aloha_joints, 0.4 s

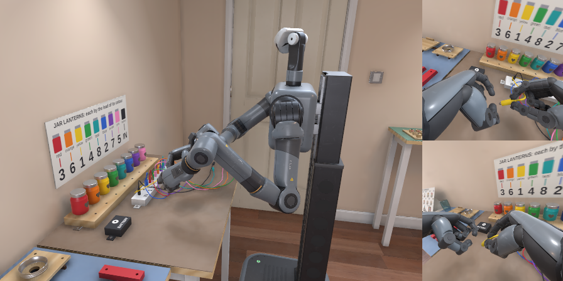R joints 51 4 -71 94 10 -51 104, 448 328 149, -12 72 -69, 97 23 7, 0, tips 24 42 122, 25 60 122, 6 44 75, -13 40 66. L joints -8 16 31 134 46 -96 45, 436 382 140, 19 -64 -75, -81 -53 24, 7, tips 17 -30 107, 25 -63 109, 6 -44 75, -13 -41 66. Torso joints 631. Base. Camera 76 1284 617, 23 -92 -31, -97 -25 1
[-0.138, 0.278, 0.549, 2.347, 0.797, -1.668, 0.783, 0.08, 0.017, -0.030, 0.107, 0.025, -0.063, 0.109, 0.006, -0.044, 0.075, -0.013, -0.041, 0.066, 0.895, 0.074, -1.241, 1.636, 0.175, -0.893, 1.820, 0.00, 0.024, 0.042, 0.122, 0.025, 0.060, 0.122, 0.006, 0.044, 0.075, -0.013, 0.040, 0.066, 0.631, 0.000, 0.000, 0.000]

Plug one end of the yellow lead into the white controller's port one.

[-0.092, 0.480, 0.573, 2.345, 0.779, -1.760, 0.706, 0.08, 0.017, -0.030, 0.107, 0.025, -0.063, 0.109, 0.006, -0.044, 0.074, -0.013, -0.041, 0.066, 1.058, 0.081, -1.189, 1.601, 0.361, -1.059, 1.689, 0.00, 0.025, 0.051, 0.118, 0.024, 0.053, 0.120, 0.006, 0.044, 0.075, -0.013, 0.040, 0.066, 0.631, 0.000, 0.000, 0.000]
